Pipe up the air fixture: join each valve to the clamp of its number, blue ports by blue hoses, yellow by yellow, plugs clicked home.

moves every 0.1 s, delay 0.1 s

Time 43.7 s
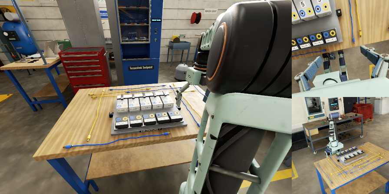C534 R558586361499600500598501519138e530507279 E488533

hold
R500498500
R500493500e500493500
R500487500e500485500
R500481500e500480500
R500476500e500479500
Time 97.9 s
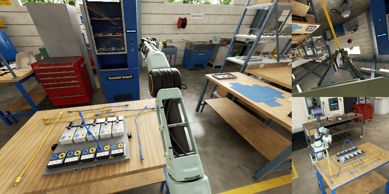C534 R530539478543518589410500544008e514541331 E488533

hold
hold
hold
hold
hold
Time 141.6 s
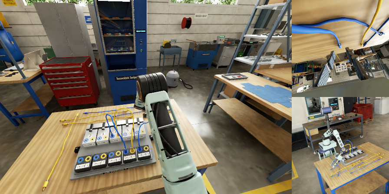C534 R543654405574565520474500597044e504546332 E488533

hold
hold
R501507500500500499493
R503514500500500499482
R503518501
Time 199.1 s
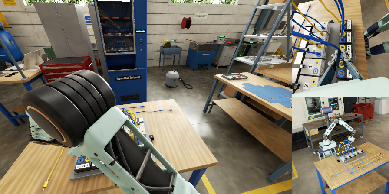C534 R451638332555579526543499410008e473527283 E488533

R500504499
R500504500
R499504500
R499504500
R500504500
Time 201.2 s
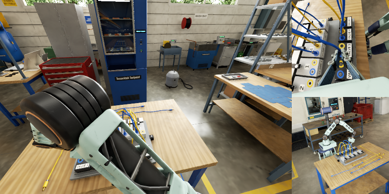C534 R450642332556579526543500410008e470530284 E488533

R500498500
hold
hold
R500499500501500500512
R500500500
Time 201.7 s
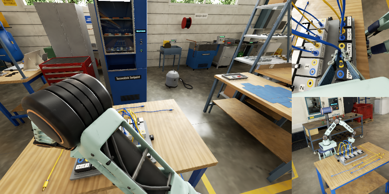C534 R451642332555580526543499410008e471529284 E488533

R500500500500500500500
hold
hold
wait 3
R495494497
R488487494
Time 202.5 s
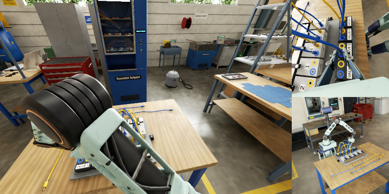C534 R451642332555579526543500410021e471529283 E488533

R479477491
R472471492499501502523
R468475507496503509500
R468484526493506516500
R472493542491508521500
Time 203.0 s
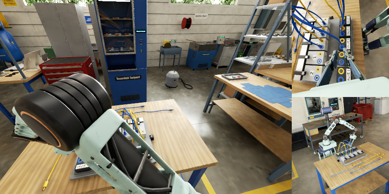C534 R437630333548585521540500409034e472528286 E488533

R475498551490508525500
R482502555491507527500
R488504558492507527500
R496505558493507526500
R501506559493506526500
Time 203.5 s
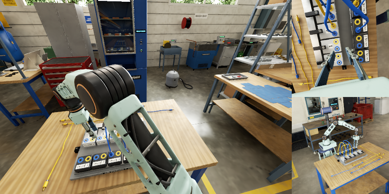C534 R426630360507600501527499404044e484531305 E488533

R508507558494505525500e537511543
R513509558496505524500
R516511557496505523500
R517513555496504522500
R518516554497503522500
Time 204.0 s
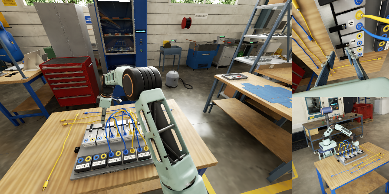C534 R431634391463593493518499402043e502542328 E488533

R518518553497503521500
R517522552497503521500
R515526548498503520500
R513530542498503517500
R509530532499502513500
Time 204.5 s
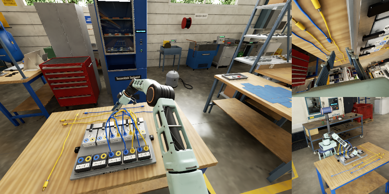C534 R439643416434574491513500401044e515565344 E488533

R505526519500502508500
R502517509500501504500
R500507503
R499504500
R500501500
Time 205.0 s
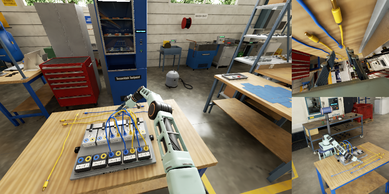C534 R442654426424564491512500401043e516588349 E488533

hold
hold
R500501500
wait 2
R499506499500500500493
R499511499500499500485
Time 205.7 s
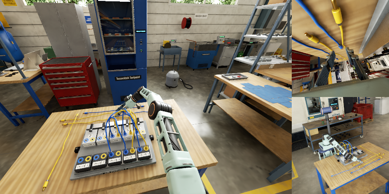C534 R442654426424564491511500401044e516588349 E488533

R498515499
R498514500500499500500
R499511499
R500508500
R500507500
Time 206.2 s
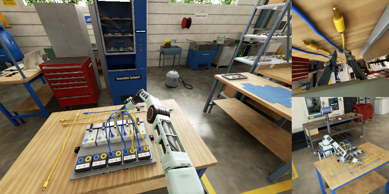C534 R441660425424564490513500401028e515595350 E488533

hold
R500507500500500499483
R499506500
hold
R499506501
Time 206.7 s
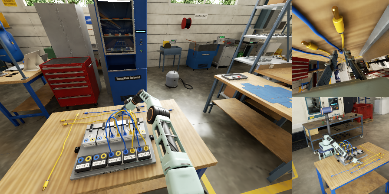C534 R441660425424564490513500401014e514595350 E488533

hold
hold
R498506501
R496506501
R494506500500500499488
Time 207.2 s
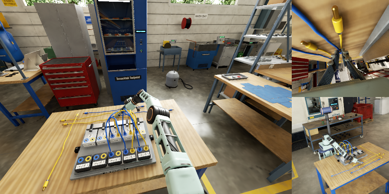C534 R441660425424564490513500401012e514595350 E488533

hold
hold
hold
hold
hold
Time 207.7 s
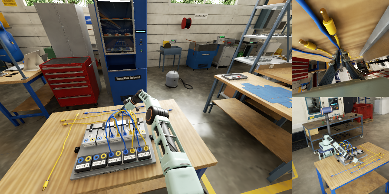C534 R440660425424564490513500401005e513596350 E488533

hold
hold
R499497500
R498487498501499498500
R497472491502495492500
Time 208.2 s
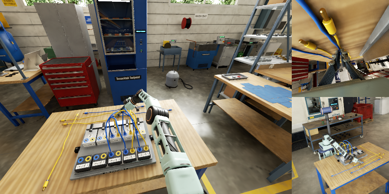C534 R440660425424564490513499401005e513595349 E488533

R496461482503490485500
R492462474505487480500
R491468469506486477500
R491470466508485476500
R490472464509485477500
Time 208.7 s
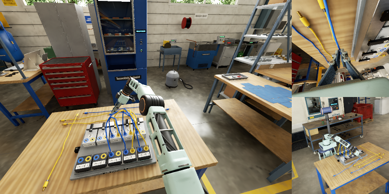C534 R436642413451586484533501406005e500568342 E488533

R490474462510485477500
R490475460511485478500
R489476458512485479500
R489478456513485480500
R490482456515485481500e478464453
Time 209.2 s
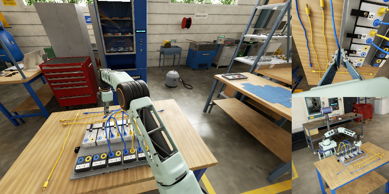C534 R431630393489599494556501417005e487548326 E488533

R491486457516485481500e482469453
R491490459517485482500e482474453
R492495463517485484500
R493500465518485485500
R495503466520485486500
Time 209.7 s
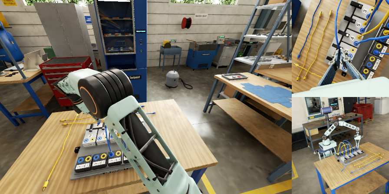C534 R427623371520594526578500437005e477532300 E488533

R496506468520485487500
R497510470520485489500
R499516477518487491500
R500519484515490493500
R501519494509494496500
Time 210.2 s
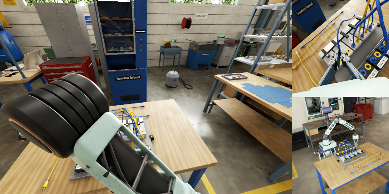C534 R425629354527570567593500463005e468529275 E488533

R502515500
R501508501500500500500
R501503501500500500500
R500501500
hold
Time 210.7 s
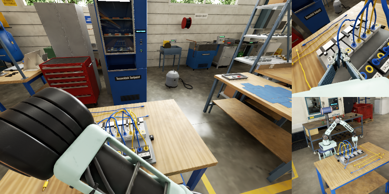C534 R425635353526565572594500466005e466531274 E488533

hold
R501503501503500497500
R501506502505500494500
R501508502506500493500
R501507501505500494500
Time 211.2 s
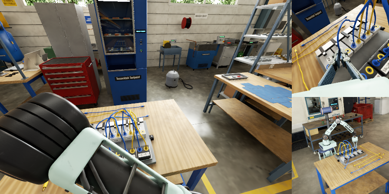C534 R426636354529560574594496466005e462535273 E488533

R501504500504500496500
R500501500
hold
hold
R502501504498500501500
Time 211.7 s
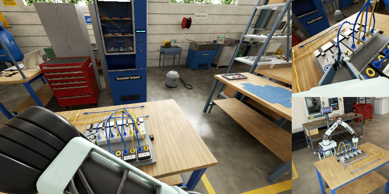C534 R426638354532555577594493466005e459537272 E488533

R504503506496500502500
R503503505496500502500
R501503502
R500503500
R500504500
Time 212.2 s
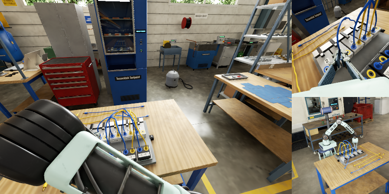C534 R427639356531560574594494466005e461536274 E488533

R500504500
R500505500
R500506500
R499507499
R500507499
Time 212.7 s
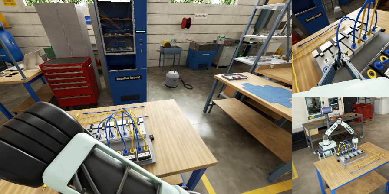C534 R427640356531559575594494466005e460537274 E488533

R500507500
hold
hold
hold
hold
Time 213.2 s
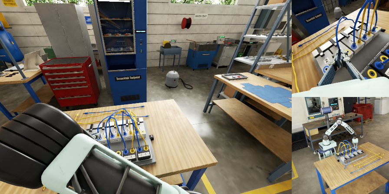C534 R427640356531558575594494466005e459538274 E488533

hold
hold
R500502500
R500498499
R498498497500500500500
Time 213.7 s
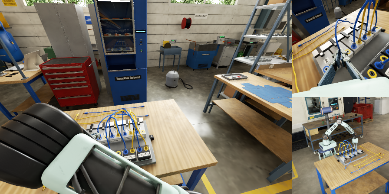C534 R427640356531559575594494466005e460537274 E488533

R497499494502500499500
R497501495
R499502499
R500503501
R500504500
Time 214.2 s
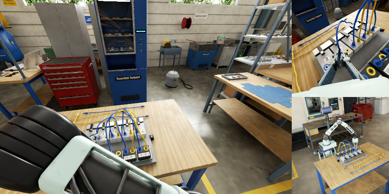C534 R426640354531557576594494466005e459538273 E488533

R500505500
R500506500
hold
R500506499
hold
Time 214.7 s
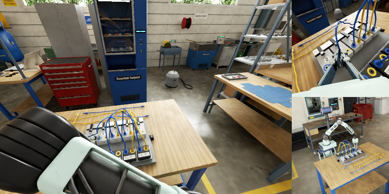C534 R426640355531557576594494466005e458538273 E488533

hold
R500502500
R500498500499500500500
R500498500504500498500
R499500499509500497500
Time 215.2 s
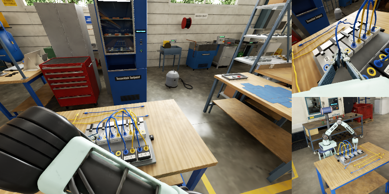C534 R426640354532557576594494466005e458539272 E488533

R498502498508500497500
R499502499
R501503500
R501503500
R500504500
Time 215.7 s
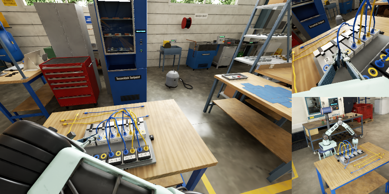C534 R426641354533549581594493465005e455542270 E488533

R500504500
hold
hold
hold
R500504500
